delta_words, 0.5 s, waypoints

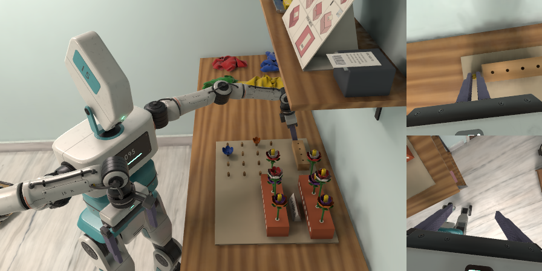R -250 824 608, 0 100 0, -59 0 -81, 128. L 366 1123 1382, 24 97 -1, -2 0 -100, 13. Base. Camera 1164, -5 61 79, 100 8 0

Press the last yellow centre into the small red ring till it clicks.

L left 2 up 45 near 5 cw 1 close 13 B500500500
